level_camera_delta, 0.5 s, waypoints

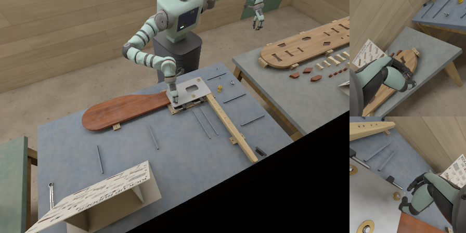R -18 770 581, 0 100 0, 19 0 -98, 9, tips 14 24 91, 14 55 92, 6 36 61. L 572 695 1165, 0 100 0, -46 0 89, 12, tips 13 -27 104, 18 -52 105, 3 -52 105. Base. Camera 845, -2 85 52, 100 3 0

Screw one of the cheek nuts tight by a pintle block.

R499514499500506499499t500501500i500500500m500500500 L500500500500500500501t500500500i500500500m500500500 B500500500
